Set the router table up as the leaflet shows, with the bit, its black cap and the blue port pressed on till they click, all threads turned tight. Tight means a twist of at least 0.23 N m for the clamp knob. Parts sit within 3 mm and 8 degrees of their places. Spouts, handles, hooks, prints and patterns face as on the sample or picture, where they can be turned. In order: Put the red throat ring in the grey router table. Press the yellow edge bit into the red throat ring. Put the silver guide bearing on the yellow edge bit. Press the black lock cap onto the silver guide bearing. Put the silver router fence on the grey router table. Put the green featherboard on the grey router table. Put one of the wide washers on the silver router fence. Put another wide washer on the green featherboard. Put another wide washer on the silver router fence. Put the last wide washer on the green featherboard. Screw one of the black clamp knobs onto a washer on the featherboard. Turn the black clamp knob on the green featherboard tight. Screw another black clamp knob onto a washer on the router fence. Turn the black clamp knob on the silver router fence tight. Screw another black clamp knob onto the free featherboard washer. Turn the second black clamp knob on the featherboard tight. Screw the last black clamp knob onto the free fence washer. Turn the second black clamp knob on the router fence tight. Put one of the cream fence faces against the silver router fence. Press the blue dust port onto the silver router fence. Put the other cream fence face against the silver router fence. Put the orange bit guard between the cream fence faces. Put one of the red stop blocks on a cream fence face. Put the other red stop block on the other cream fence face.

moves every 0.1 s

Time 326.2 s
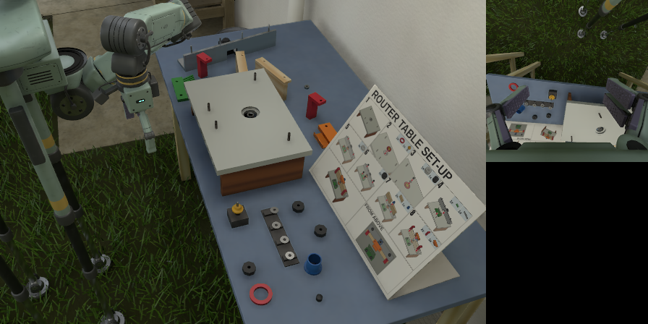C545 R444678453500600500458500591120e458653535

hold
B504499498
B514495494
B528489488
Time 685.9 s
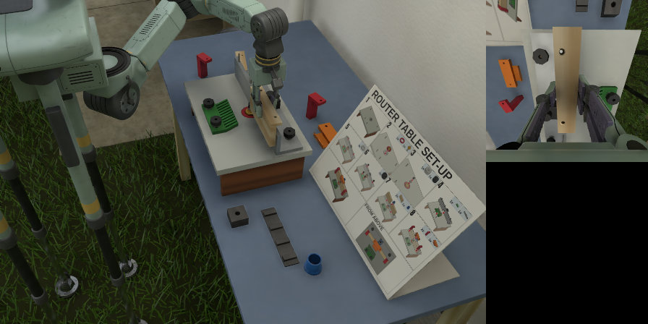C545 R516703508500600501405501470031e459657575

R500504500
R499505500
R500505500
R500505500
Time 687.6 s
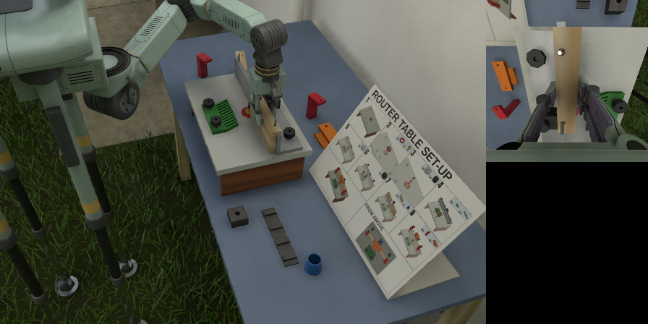C545 R516710508500600501405501470031e459661577

R499501500500500500510
hold
R500500500
hold
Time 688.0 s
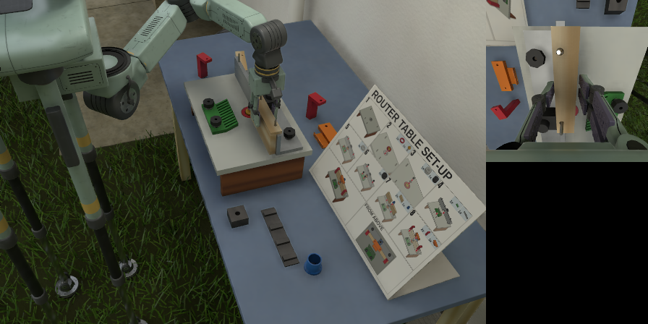C545 R516710508500600501405501470041e459661577

hold
hold
R500495500
R500487499
R500477499
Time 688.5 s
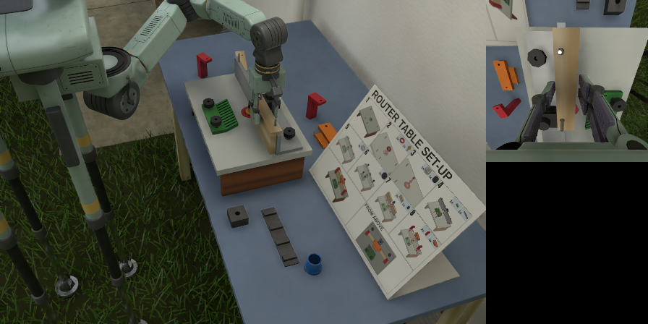C545 R516708508500600501405500470041e459660576

R501469497500500500507
R505469484
R510473469500499500500
R514485456501498500500
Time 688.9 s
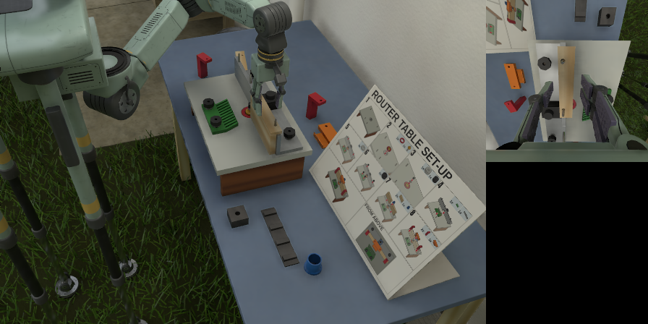C545 R518695501500600501405501469048e463653570

R516497450500498500500
R517508448500498500500e539504464
R517515450500498500500e540516466
R516522452499498500500e535516466
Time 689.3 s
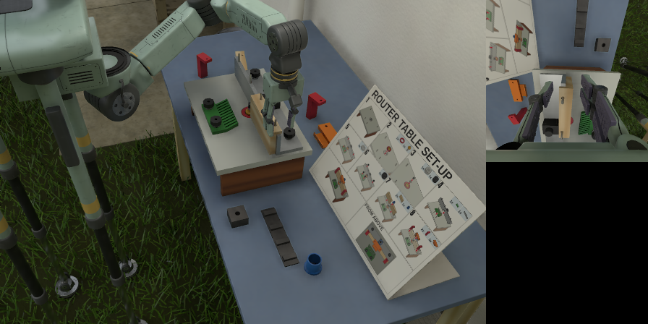C545 R524696482500600502406500466048e479653555

R516526453499498499500e529512466
R515528455500498499500
R514529456500498499500
R515530456499498499500
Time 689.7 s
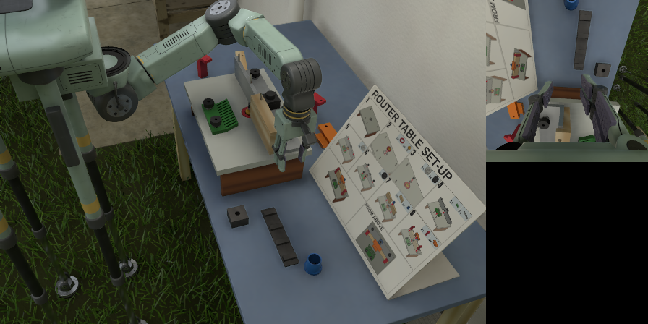C545 R530707462499600502407500464048e490658539

R515529456499498499500
R515529456
R515530457499498500500
R515530457
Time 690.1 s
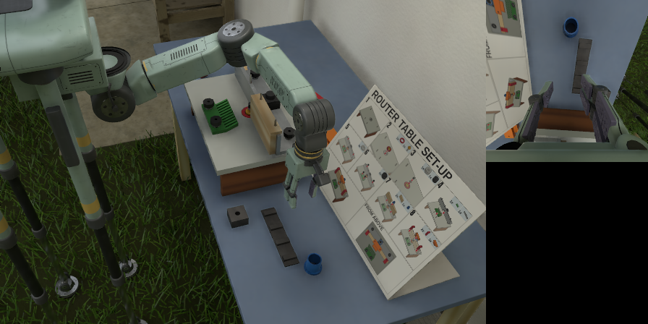C545 R537719443499600501408500461048e498664521

R514529458499498499500
R513527461
R512524466500499499500
R510522473
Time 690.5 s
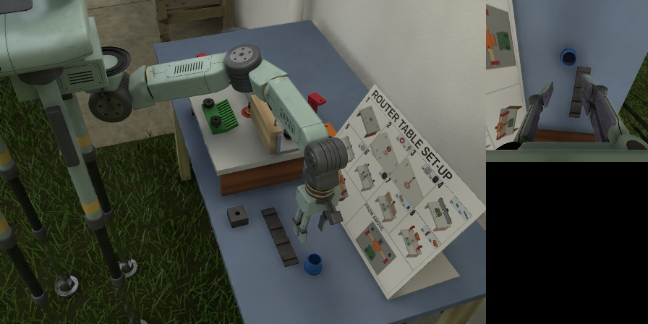C545 R543731424499600501409500459048e502671504

R508520478499499499500
R505517485
R504514491
R502510495
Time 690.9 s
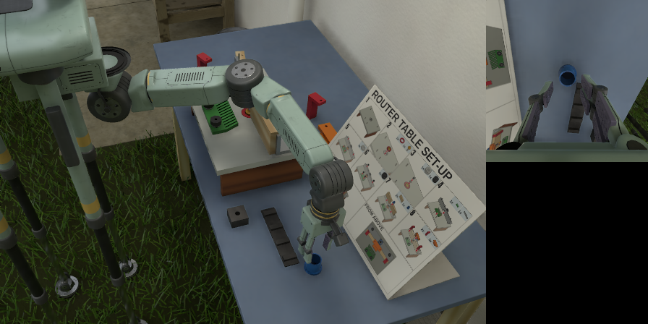C545 R545738418500600501409500458048e502676496

R501506498
hold
hold
R500500500
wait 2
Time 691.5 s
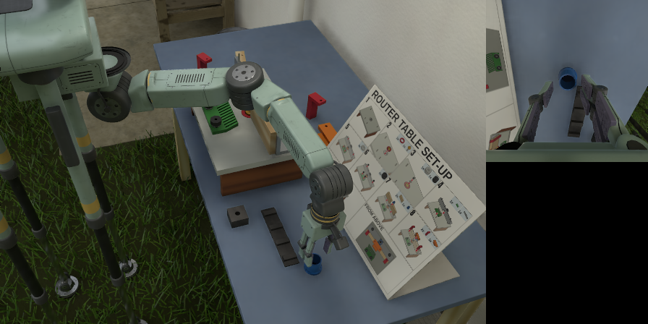C545 R546740417500600500409500458048e503677496

R499504500
R499508500
R499514500
R500518500
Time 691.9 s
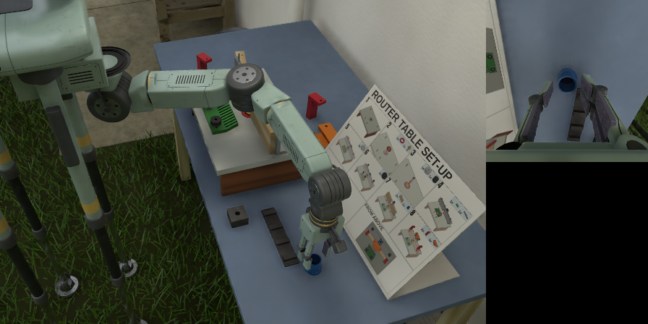C545 R545745417500600500409500458048e503678496

R500518500
R500515500
R500511500
R500509500
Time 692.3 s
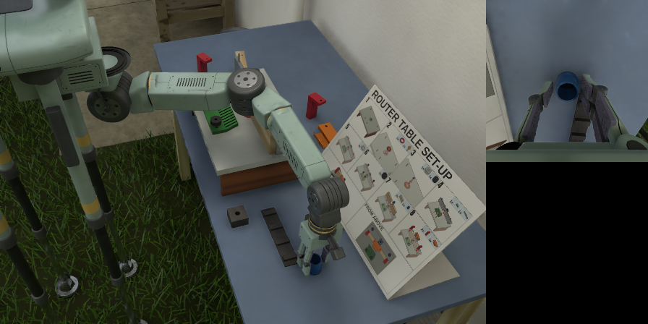C545 R545750417500600500409500458048e503681496

R500506500
hold
hold
R500500500500500500477
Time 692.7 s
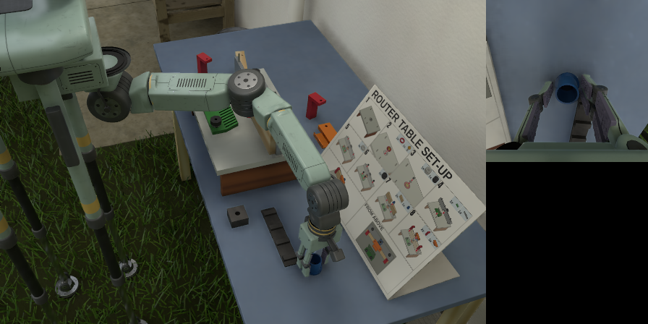C545 R545752417500600500409500458048e503682496

hold
hold
hold
hold
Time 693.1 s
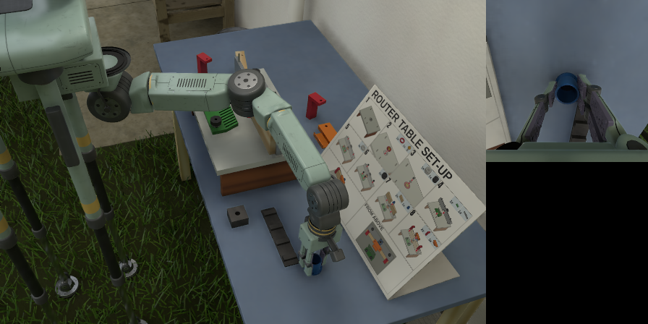C545 R545752417500600500409500458035e503682496

hold
hold
hold
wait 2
R500494500
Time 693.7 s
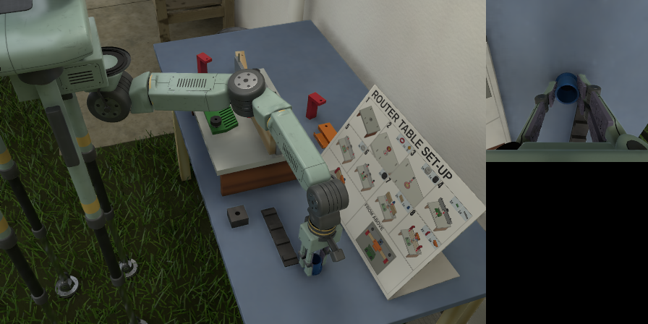C545 R545752417500600500409500458034e503682496

R500488502500499500500
R501479508500497500500
R501474517500495500500
R502472529499491500500
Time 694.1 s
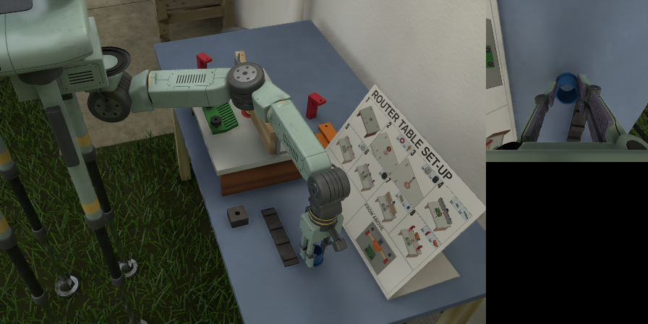C545 R545745419500600500411500455034e503678500

R503473540500488501500
R503474546500487501500
R502475548500486501500
R500475549500485500500
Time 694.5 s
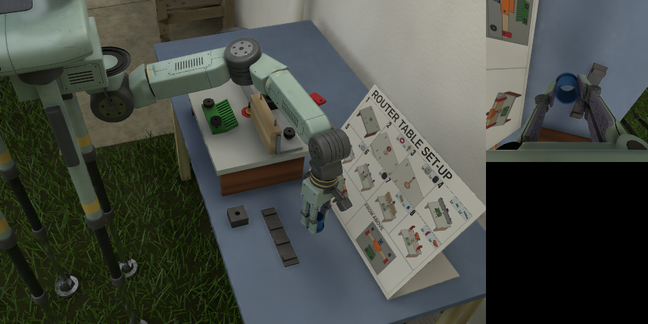C545 R547733439500600499421500438034e501671517

R499475548501485500500
R498476547501486501500
R497475548500486501500
R495476548500486501500
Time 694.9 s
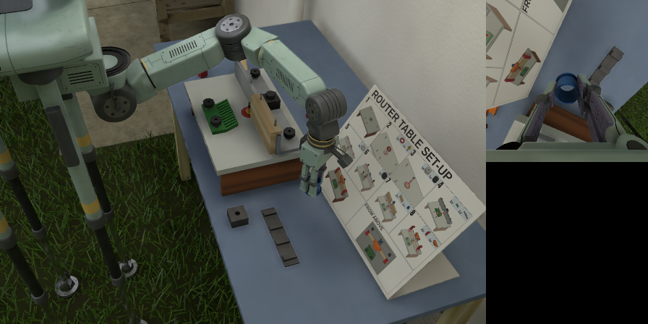C545 R546722459500600499436500423034e494663534

R494475548500485501500
R493475548501485501500
R491477547501485500500e477489532
R490479548500485500500e478500534
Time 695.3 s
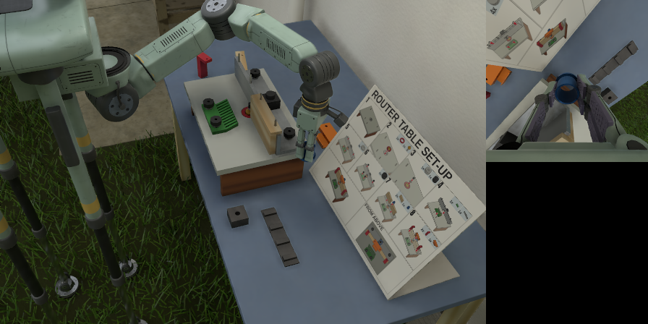C545 R542711480501600500455500411034e485657549

R489481549500485501500e477503534
R487484551500484501500e473499533
R485487549501484500500
R483488550501484500500
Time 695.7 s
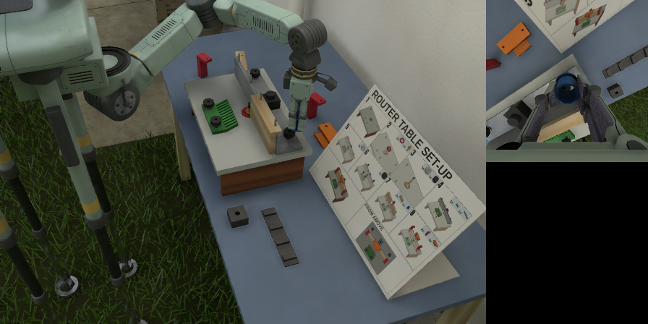C545 R537704501501600500477500403034e473657564

R482488550500484501500
R481489548500485501500
R480490547500485501500
R480491543500486500500
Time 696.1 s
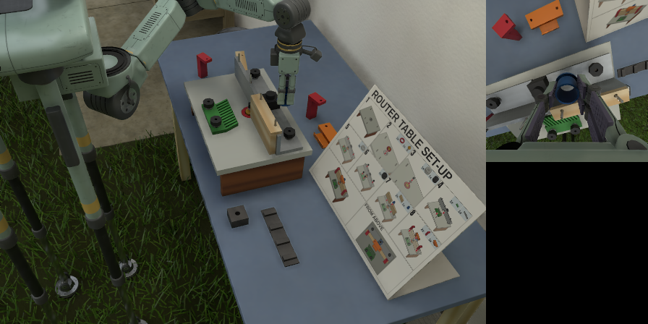C545 R529699522500600499500499400034e457654575

R482493537500488500500
R485499530501490501500
R487505524501492501500
R492511515500495501500
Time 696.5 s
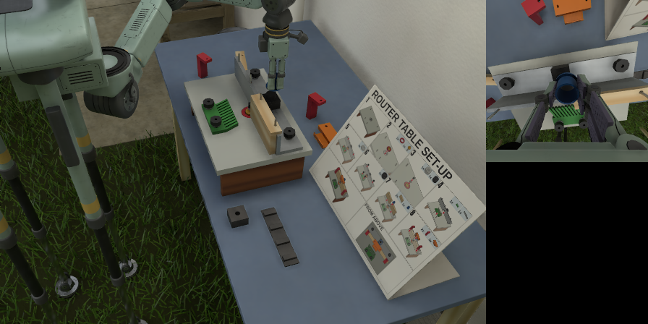C545 R522698534500600500514500401034e445654581

R496512507500497500500
R499510503
R500506501
R500503500
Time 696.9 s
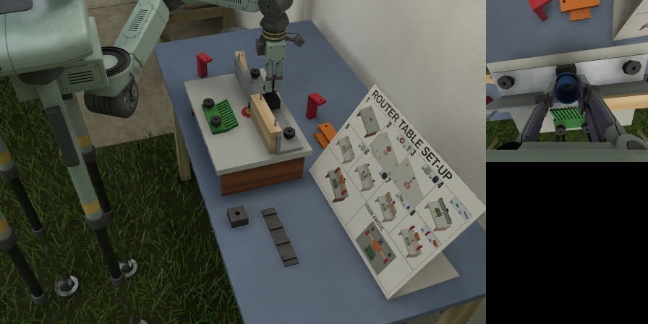C545 R521703537500600500518500402034e443655582

hold
hold
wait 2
R500501500
R500503501
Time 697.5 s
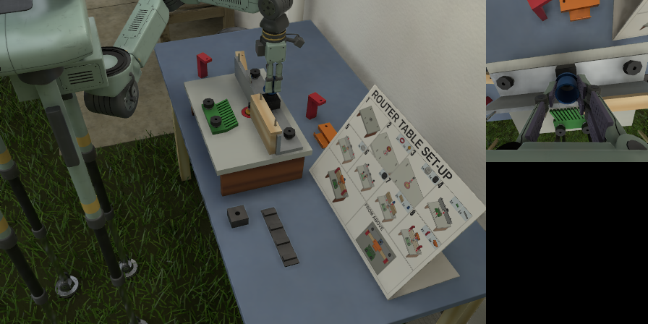C545 R521703537500600500518500402034e443656582

R500505501
R500506500
R500506500
R500506500
